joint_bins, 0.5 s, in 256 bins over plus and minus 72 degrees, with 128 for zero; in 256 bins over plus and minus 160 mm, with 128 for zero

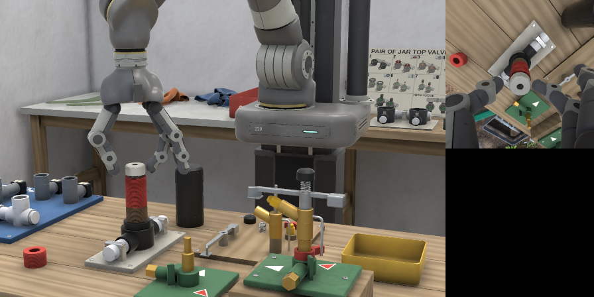R joints 11 26 -4 99 -15 64 -162, 591 -135 172, 0 0 -100, -63 78 0, 46, tips 0 -39 175, 30 94 177, 0 31 177, -30 86 180. Torso joints 777. Camera 1680 459 456, -91 -35 -21, -36 93 -1

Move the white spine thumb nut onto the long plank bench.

128 128 128 128 128 128 128 102 128 129 129 128 112 132 128 134 129 128 110 130 128
